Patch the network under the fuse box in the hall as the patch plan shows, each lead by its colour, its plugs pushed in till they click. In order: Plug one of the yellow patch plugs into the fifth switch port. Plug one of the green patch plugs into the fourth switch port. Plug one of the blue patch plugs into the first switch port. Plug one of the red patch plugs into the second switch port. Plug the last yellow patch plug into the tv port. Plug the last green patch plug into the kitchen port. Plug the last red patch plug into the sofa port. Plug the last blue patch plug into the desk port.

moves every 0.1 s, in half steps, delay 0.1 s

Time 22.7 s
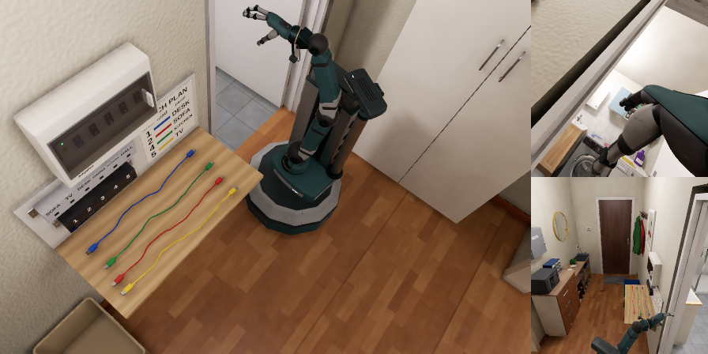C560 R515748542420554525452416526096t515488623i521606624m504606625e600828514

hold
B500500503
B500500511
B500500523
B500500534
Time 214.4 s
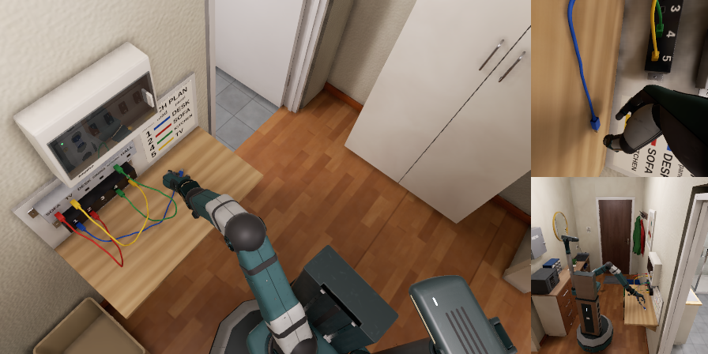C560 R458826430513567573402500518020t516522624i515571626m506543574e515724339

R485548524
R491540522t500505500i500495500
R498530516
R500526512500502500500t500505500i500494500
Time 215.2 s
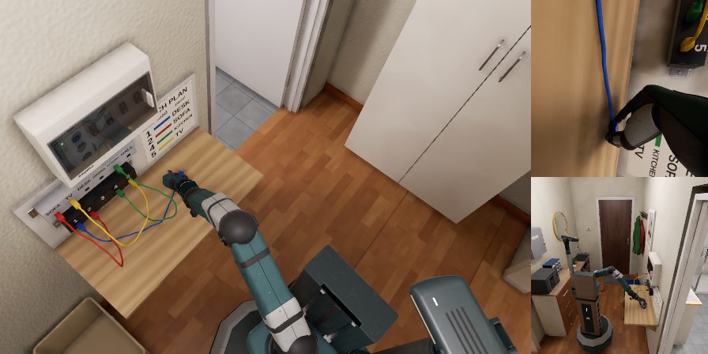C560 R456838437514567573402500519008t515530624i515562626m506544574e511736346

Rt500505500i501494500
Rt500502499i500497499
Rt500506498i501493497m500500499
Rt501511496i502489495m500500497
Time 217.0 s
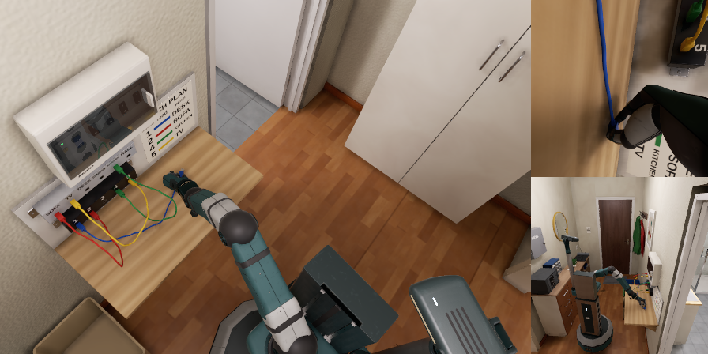C560 R456838437514567573402500519004t515532624i516558626m507544564e511736346

R546442455500502500500
R558460437
R562480428500502500500
R564488426500502500500
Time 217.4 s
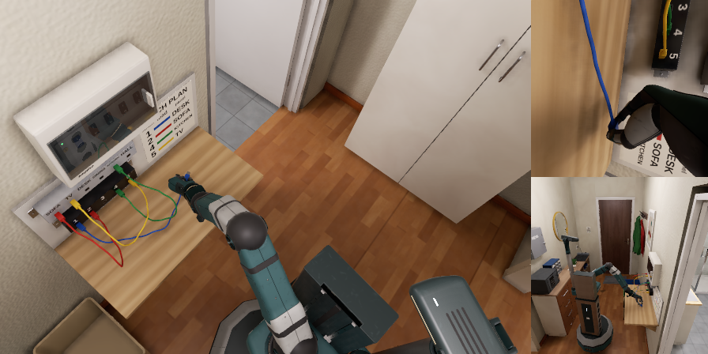C560 R465829427515567573402500520004t515532624i516558626m507545563e517723339

R562486424
R556478423
R545466421
R531454421500496500500
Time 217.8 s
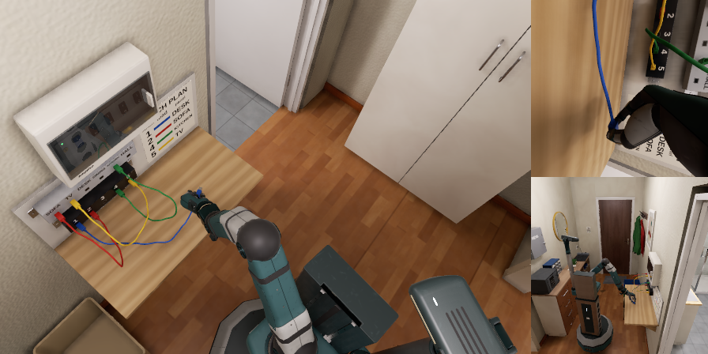C560 R476826412515567573402500521004t515532624i516558626m507545563e523712330

R516442427500494498500
R505432435498492498500
R493422452498494500500
R484412474498494500500
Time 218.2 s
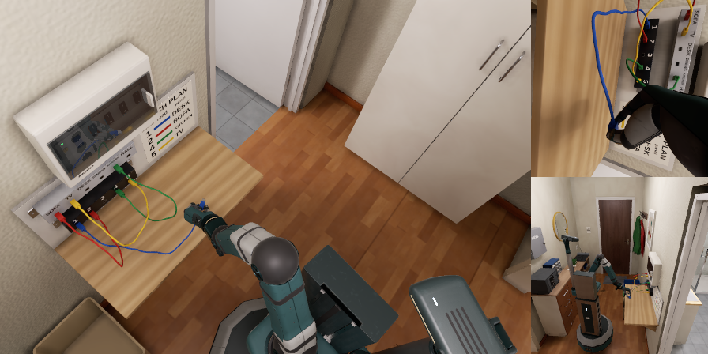C560 R481813394512567574401500516004t515532624i516558626m507545563e531701314

R475408497496496499500
R471410520496500501500
R471412535496502501500
R469414541496502501500
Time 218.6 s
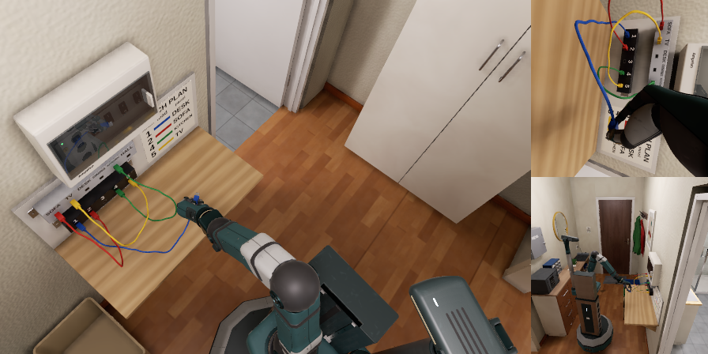C560 R476793392510568573401500514004t515532624i516558626m507545563e540695302

R468416543496502501500
R468416543496502501500
R477434534
R490470516
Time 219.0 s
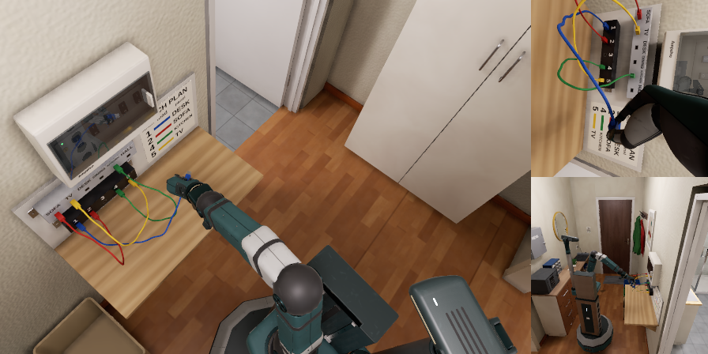C560 R469774401511570570401500515004t515532624i516558626m507545563e541695301

R498494502
hold
hold
hold
hold
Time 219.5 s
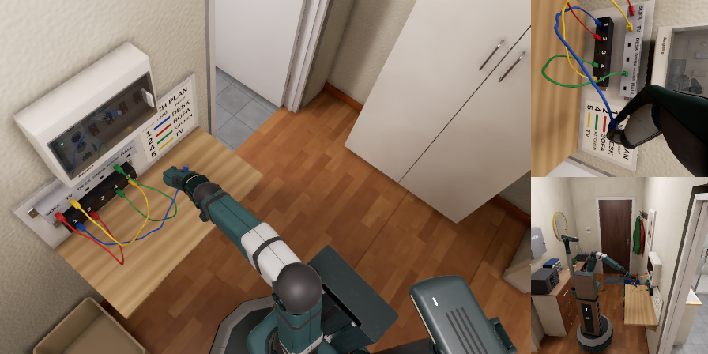C560 R468771403511570570401500516004t515532624i516558626m507545563e540695301

hold
B496500505
B488500513
B481500522
B474499530
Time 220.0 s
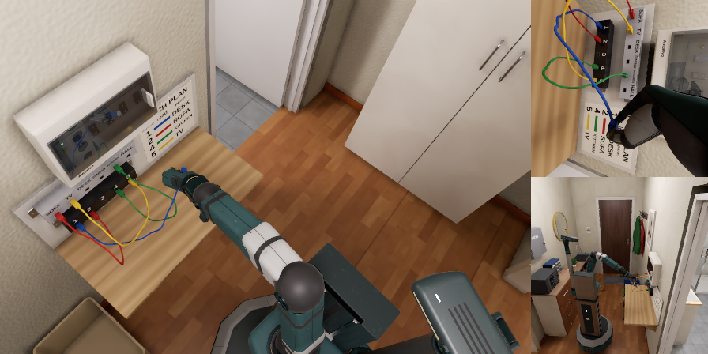C560 R467771403510570570401500514004t515532624i516558626m507545563e542695302

B467499538
R500500500 B460499544
Rt502511497 B454498552
R498500500 B449497561
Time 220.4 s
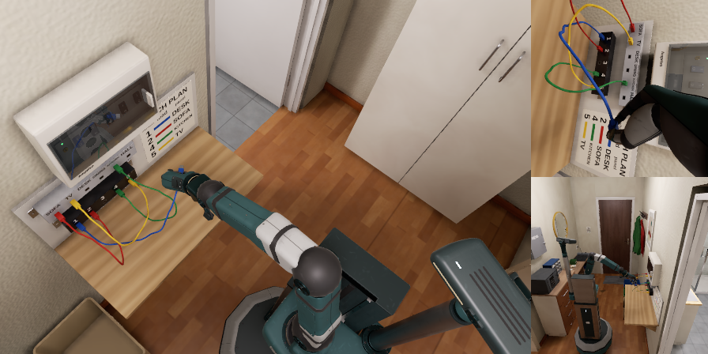C560 R466771402502570571400500502004t515532624i516558626m507545563e551695310

B444497565
B440496569
B436496574
R500500500 B434495576
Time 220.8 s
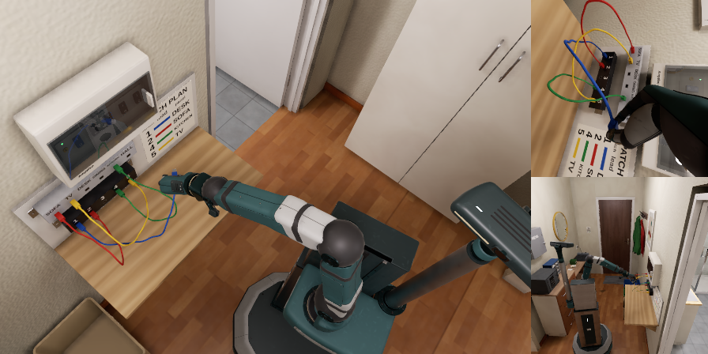C560 R462771398487570570402500482004t516532624i516558626m507545563e564695326

B432495579
R500500500 B431495579
B431495579
B432495579
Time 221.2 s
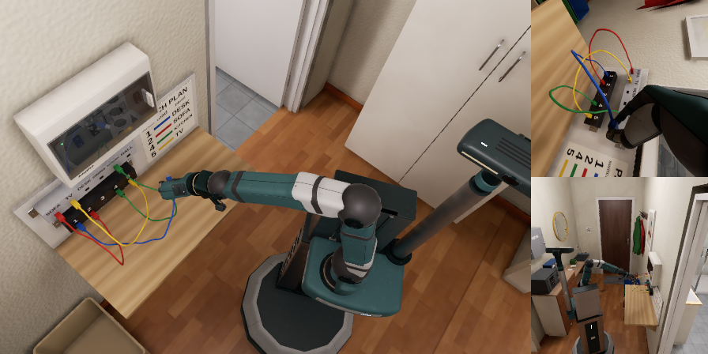C560 R459771393469570564410500456004t516532624i516558626m507545563e576695348

B433495578
B435495575
B439495570
B443496565
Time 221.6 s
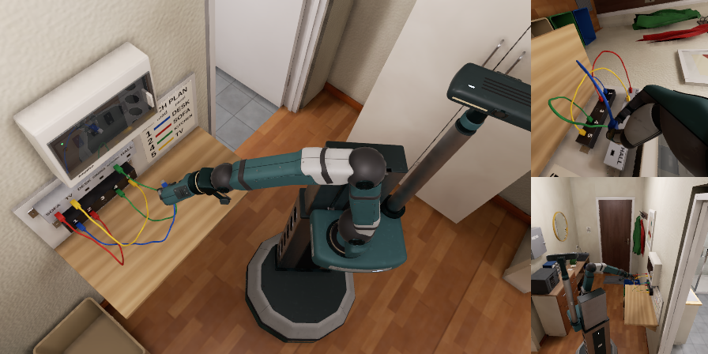C560 R457770388455570555423500436004t516532624i516558626m507545563e581695372

B448496559
B453497553
R500500498 B459497546
B465498539
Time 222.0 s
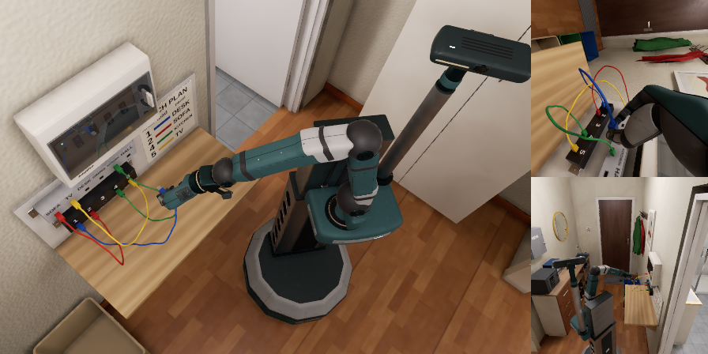C560 R457771384446570545436500423004t516532624i516558626m507545563e582695392

R500500498 B472498530
B479499522
B487499513
R500500500 B494499507
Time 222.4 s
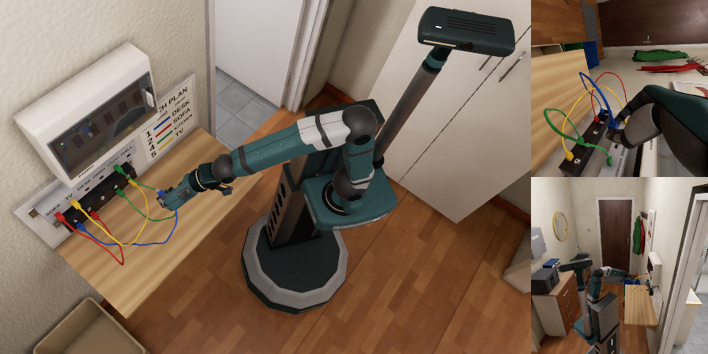C560 R456771383442570540443500418004t516532624i516558626m507545563e580695403

R500500500
hold
hold
hold
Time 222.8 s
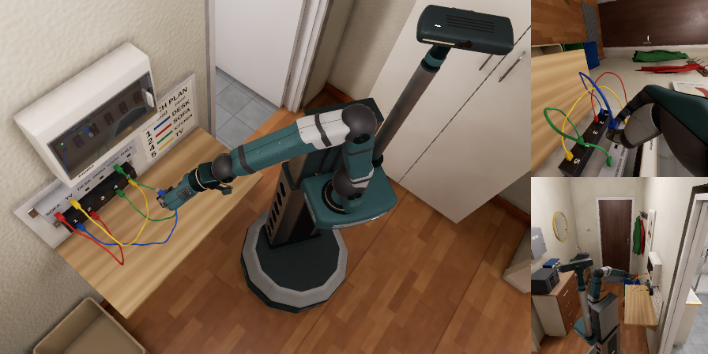C560 R456771383442570540443500418004t516532624i516558626m507545563e580695404

hold
hold
hold
hold
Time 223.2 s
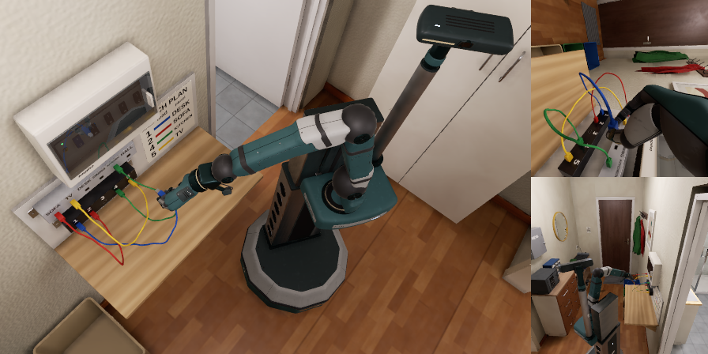C560 R456771383441570540444500417004t516532624i516558626m507545563e580695404

B500500500
R498500500
R465506497500502500500
R424514495500502498500
R402520494
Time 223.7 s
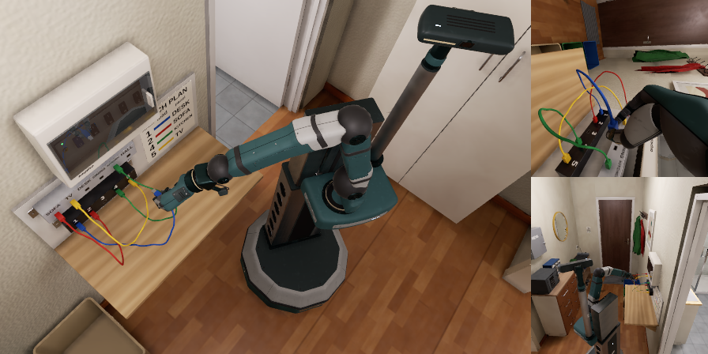C560 R451771382442571540443500418004t516532624i516558626m507545563e577696404

R402518494500502498500
R404516494500502498500
R406516491500502498500
R408516491
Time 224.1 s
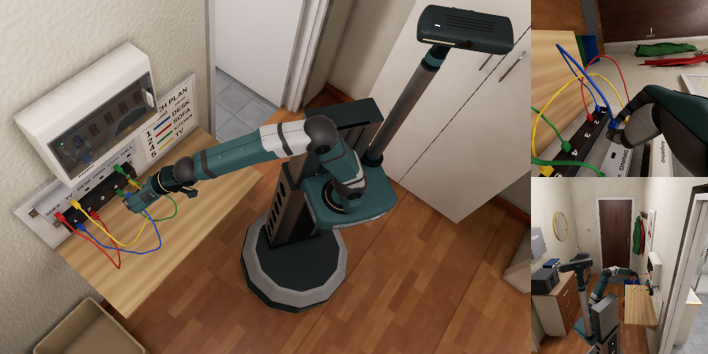C560 R430776382445572542441502419004t516532624i516558626m507545563e557704400

R416514494500502500500
R429512496
R437510499
R450506505500502502500
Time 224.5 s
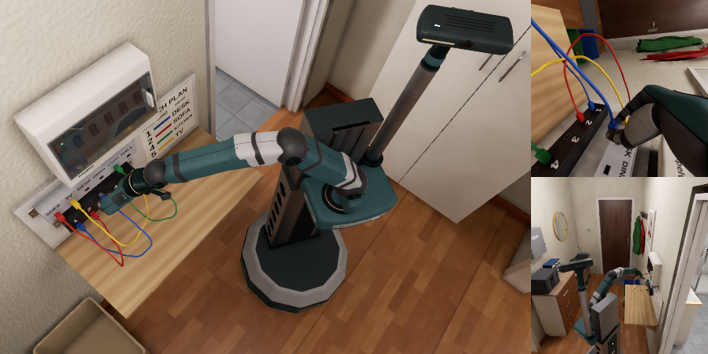C560 R412779381446573543440503420004t516532624i516558626m507545563e541717398

R462502514
R479500511500502500500
hold
R500498500
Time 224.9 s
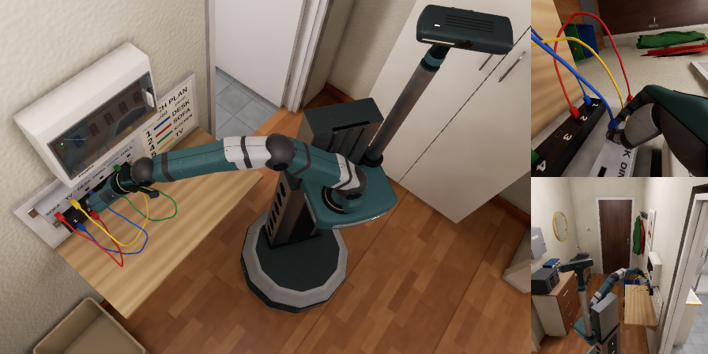C560 R405780383447573544439503421004t516532624i516558626m507545563e534724398

R500498500500500502500
hold
hold
hold
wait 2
